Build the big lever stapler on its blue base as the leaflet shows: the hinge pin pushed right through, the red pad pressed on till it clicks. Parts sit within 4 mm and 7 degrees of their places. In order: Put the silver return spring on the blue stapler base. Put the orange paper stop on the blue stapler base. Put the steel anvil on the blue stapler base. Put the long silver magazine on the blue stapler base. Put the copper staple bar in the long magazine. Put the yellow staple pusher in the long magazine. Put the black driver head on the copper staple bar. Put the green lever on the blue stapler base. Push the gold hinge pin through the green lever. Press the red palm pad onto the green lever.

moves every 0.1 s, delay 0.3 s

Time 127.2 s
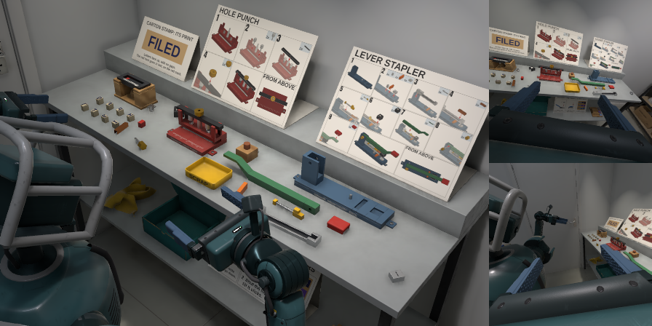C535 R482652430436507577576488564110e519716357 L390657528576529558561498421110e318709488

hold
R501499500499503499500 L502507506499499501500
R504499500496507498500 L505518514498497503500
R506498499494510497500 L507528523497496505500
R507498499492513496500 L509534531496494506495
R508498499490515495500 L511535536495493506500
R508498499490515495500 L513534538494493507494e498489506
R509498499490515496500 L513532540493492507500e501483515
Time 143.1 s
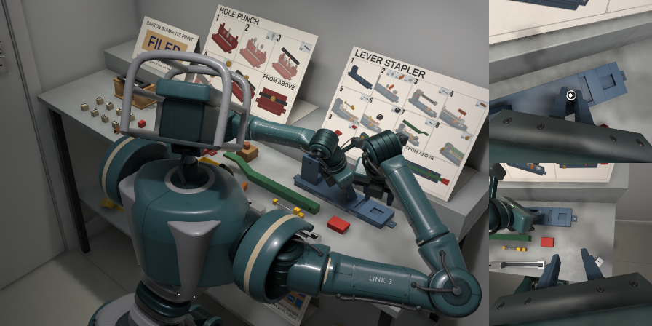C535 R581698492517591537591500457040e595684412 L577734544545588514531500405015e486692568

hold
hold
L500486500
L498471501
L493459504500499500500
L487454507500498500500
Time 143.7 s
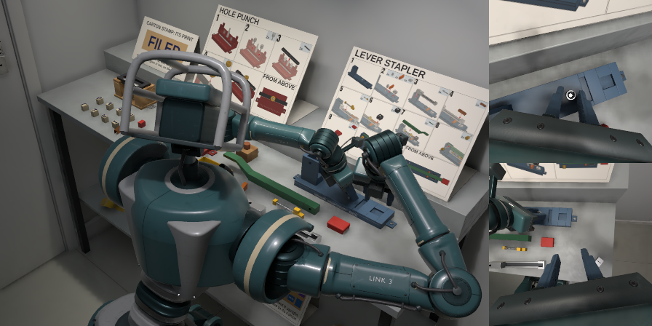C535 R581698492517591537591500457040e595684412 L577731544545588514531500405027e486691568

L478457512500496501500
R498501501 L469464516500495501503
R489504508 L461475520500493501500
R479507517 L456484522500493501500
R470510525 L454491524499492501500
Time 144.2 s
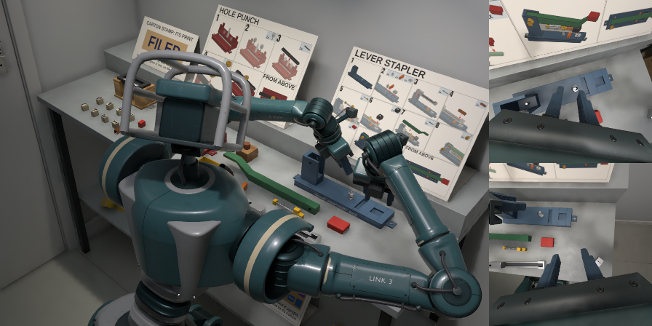C535 R581698492517591537590500457040e595684412 L568709548544588517536500407029e480680573

R464512530 L453496524499492501500
R461513531 L453499525500492501500
R460513531501500500500e500493551 L453499524500492501503
R460513531e496489550 L453499524499492502500e456499511
R461513531e492483548 L452498524499492502500
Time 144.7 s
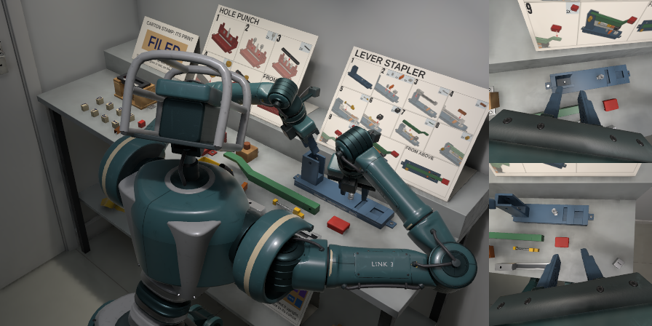C535 R565704506517591537590500457040e598684433 L543704560540589522549500413030e459679583

R461513531e488485549 L452498525499492501500
R461513531 L453498524499492501500
R461513531 L453499524500492501500
R461513531 L453498524500492501503
R461513531501500500500 L452497524499492501500
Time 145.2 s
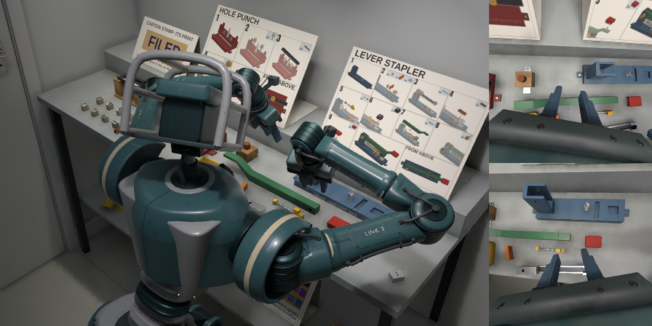C535 R545710521518591537590500457040e595678455 L520702572536589526560499420033e439679587

R461513531 L453497524499492501500
R461513531 L454498523500492502500
R461513531 L453497524500492501500
R462513531501500500500 L453497524499492501500
R462513530 L453497524499492501503
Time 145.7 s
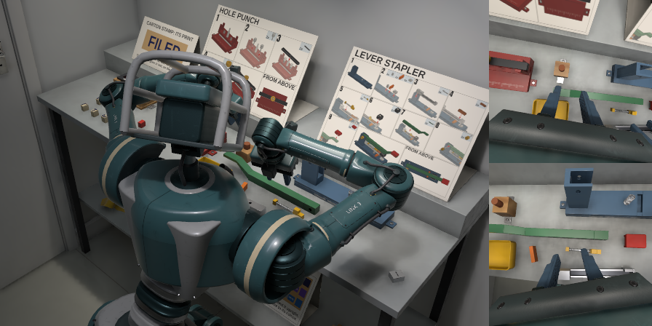C535 R522718539518591538590500457040e578678486 L492701585530590531572500431036e408682582

R465513528 L454498524500492501500
R470512524 L453498524500492501503
R482513515 L453497523499492501500
R493513506 L454497523499492501500
R499508502 L458497522500493501500
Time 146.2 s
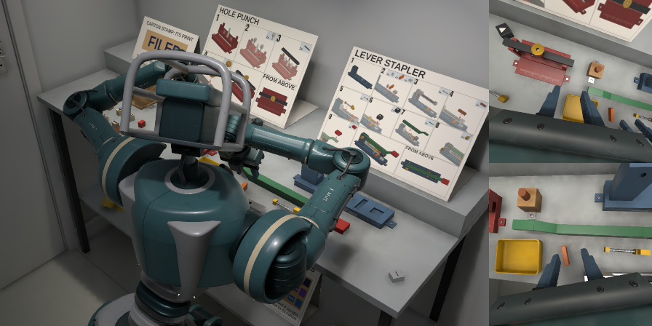C535 R504725553518591538590500457040e562680499 L469700597525591534581500441039e391684573

L462498520500494501500
L471498514500495501500
L482499509500496500500
L492499504
L497500502
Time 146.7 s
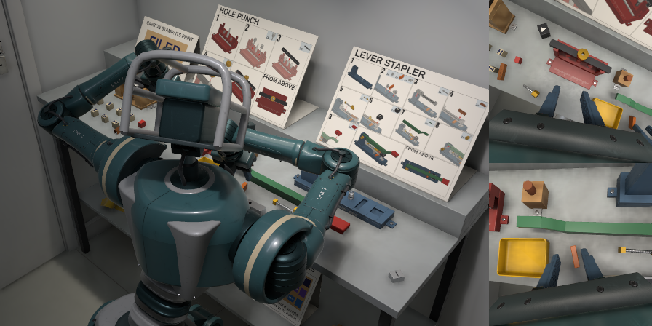C535 R501729556518591538590500457040e557682502 L445698608520591536588500452039e376685560

hold
hold
hold
R502512498500501499500
R504523496
R503524497
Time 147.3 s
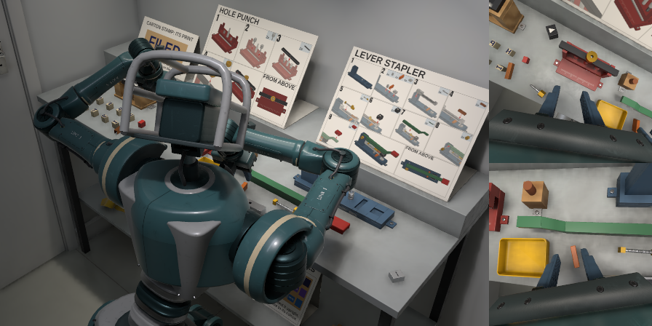C535 R501729556518591538590500457040e557682502 L442698610519591536589500454039e375685559

R501518499
R500509500
hold
hold
R500500500500500500460
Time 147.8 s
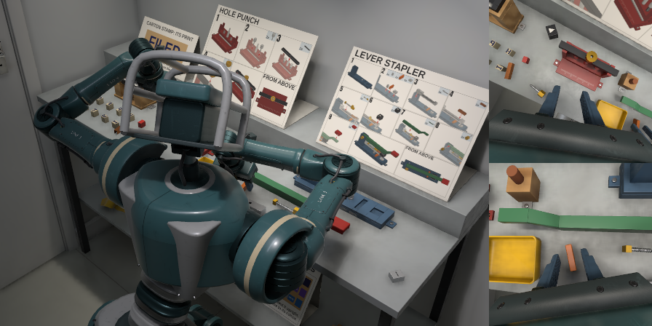C535 R502738555519590538590500456040e558687502 L442698610519591536589500454039e375685559

hold
hold
hold
hold
hold
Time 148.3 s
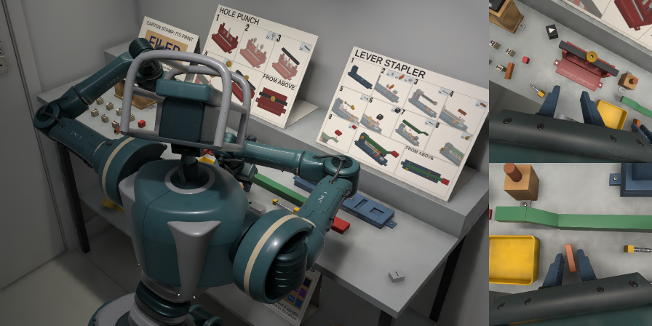C535 R502738555519590538590500456018e558687502 L442698610519591536589500454039e375685559

hold
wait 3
R501485499
R503469499
R513459497501501501500
R524459494502503502500
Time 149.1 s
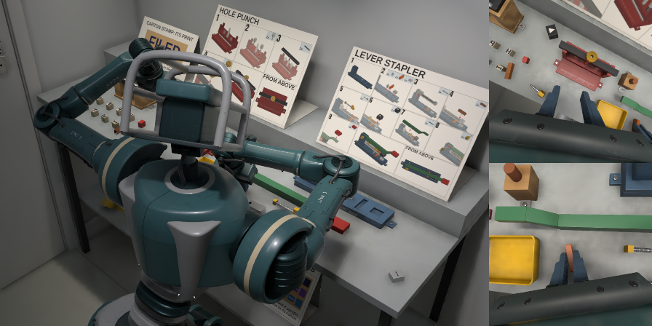C535 R502736555519590538590500456011e559686502 L442698610519591536589500454039e375685559

R538469491502504502500
R547482490503504502500
R552494489504504503500
R554500488503505503500
R554502488503505503500
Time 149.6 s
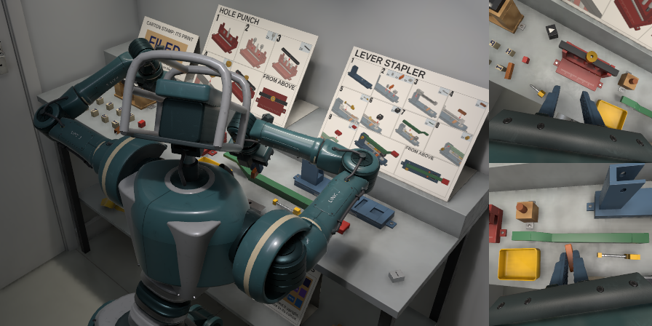C535 R518718552518589541588504452011e571679492 L442698610519591536589500454039e375685559

R554503489504505503500
R553503489504505503500
R554502488503505502500
R554503488503505502500
R554503488504505502500
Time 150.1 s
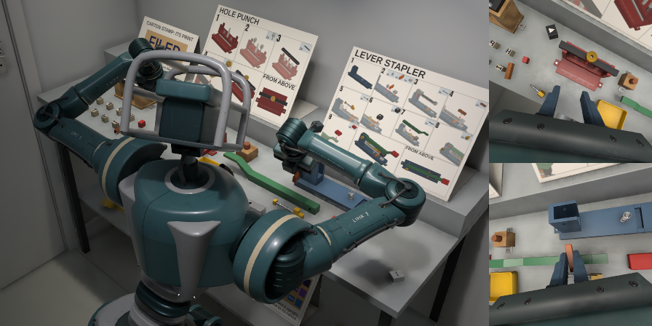C535 R547719545517587546582513445011e590684469 L442698610519591536589500454039e375685559

R554503488504505502500e512505456
R552503489504505502500
R544511491504504502500
R534519493503503501500
R519520496
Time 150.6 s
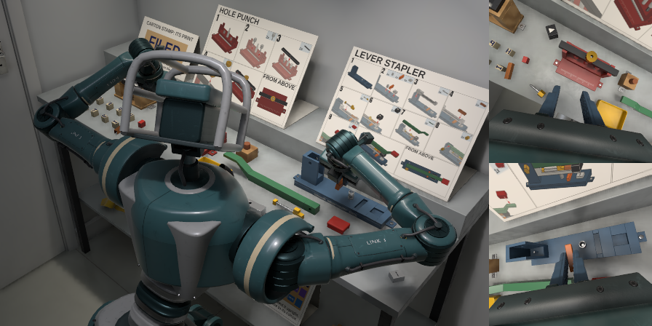C535 R576721539518585550576520439011e598688446 L442698610519591536589500454039e375685559

R507517499500501500500
R501510500
R500504500
hold
hold
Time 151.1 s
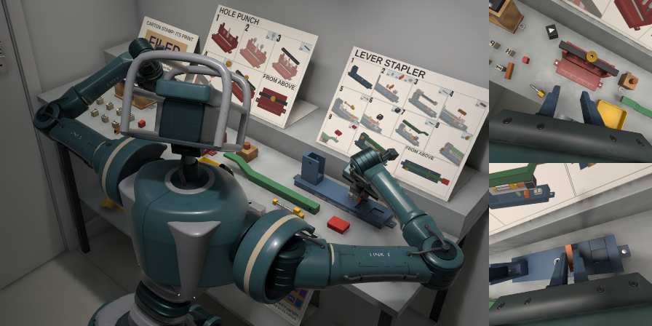C535 R585730537518584551574523437011e598693439 L442698610519591536589500454039e375685559

hold
R499504497
R498508495500500501500
R499509496
R500507498
R500504498
